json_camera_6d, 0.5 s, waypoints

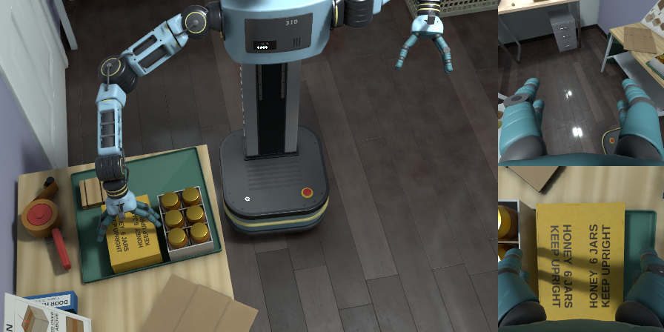R -346 183 1913, 13 81 58, -96 24 -12, 112, tips 19 -84 120, 19 84 120, -19 84 120, -19 -85 120. L 472 -270 1791, -9 100 3, -99 -9 14, 112, tips 19 66 131, 19 -66 131, -19 -66 131, -19 66 131. Base. Camera 2547, -3 -55 -84
{"right": {"position": [-0.346, 0.183, 1.913], "rotation": [0.233, 0.542, -0.808, -0.964, 0.239, -0.118], "gripper": 0.112, "thumb": [0.019, -0.084, 0.120], "index": [0.019, 0.084, 0.120], "middle": [-0.019, 0.084, 0.120], "ring": [-0.019, -0.085, 0.120]}, "left": {"position": [0.472, -0.270, 1.791], "rotation": [-0.147, 0.021, -0.989, -0.985, -0.091, 0.144], "gripper": 0.112, "thumb": [0.019, 0.066, 0.131], "index": [0.019, -0.066, 0.131], "middle": [-0.019, -0.066, 0.131], "ring": [-0.019, 0.066, 0.131]}, "base": [0.000, 0.000, 0.000]}

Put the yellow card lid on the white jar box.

{"right": {"position": [-0.348, 0.179, 1.923], "rotation": [0.262, 0.789, -0.556, -0.964, 0.236, -0.119], "gripper": 0.112, "thumb": [0.019, -0.084, 0.120], "index": [0.019, 0.084, 0.120], "middle": [-0.019, 0.085, 0.119], "ring": [-0.019, -0.085, 0.120]}, "left": {"position": [0.472, -0.270, 1.791], "rotation": [-0.147, 0.020, -0.989, -0.985, -0.091, 0.144], "gripper": 0.112, "thumb": [0.019, 0.066, 0.131], "index": [0.019, -0.066, 0.131], "middle": [-0.019, -0.066, 0.131], "ring": [-0.019, 0.066, 0.131]}, "base": [0.000, 0.000, 0.000]}
